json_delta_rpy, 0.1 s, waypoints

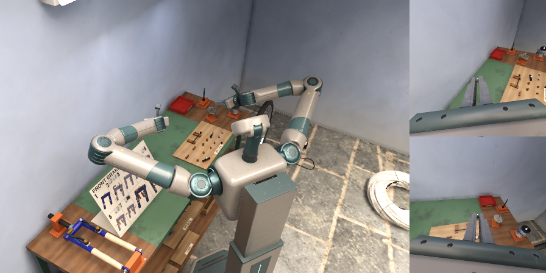R 663 -202 322, 79 25 -56, 30 -96 0, 8. L 662 202 320, 80 -24 -56, -29 -96 0, 9. Base. Camera -800 744 1568, 65 -39 -66, -47 -88 6

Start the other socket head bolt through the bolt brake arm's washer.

{"right": {"position": {"x": -1.2, "y": 1.7, "z": 1.0}, "rotation": {"roll": -0.2, "pitch": 0.4, "yaw": 0.0}, "grip": 0.00}, "left": {"position": {"x": -1.4, "y": 1.6, "z": 0.7}, "rotation": {"roll": 0.0, "pitch": 0.3, "yaw": -0.4}, "grip": 0.00}, "base": {"forward": -16.2, "left": 19.2, "turn_left": 2.0}}
